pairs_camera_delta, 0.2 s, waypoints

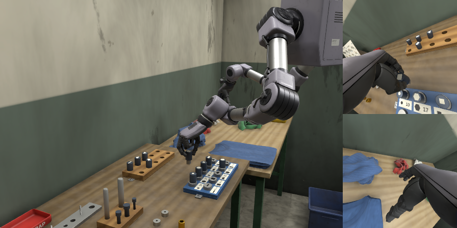R 322 -59 1825, 8 99 14, -37 -10 92, 96, tips 15 -12 123, 26 105 124, 5 106 125, -16 106 122, -40 102 103. L 71 159 1226, 0 97 24, 100 -2 9, 20, tips 15 -28 124, 22 -63 125, 5 -62 125, -12 -42 56, -28 -40 51. Base. Camera 585, 0 -97 -24

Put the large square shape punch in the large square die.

R: position x=+0 y=+0 z=+0 rotation rx=+0.1 ry=+0.0 rz=+0.0 | L: position x=+60 y=+11 z=-14 rotation rx=-0.1 ry=+0.9 rz=+0.0 grip=-15 thumb thumb_x=+2 thumb_y=-21 thumb_z=-7 index index_x=-1 index_y=+12 index_z=-4 middle middle_x=+0 middle_y=+10 middle_z=-4 ring ring_x=+0 ring_y=+0 ring_z=+0 little little_x=+0 little_y=+0 little_z=+0 | base forward=+0 left=+0 turn_left=+0.0
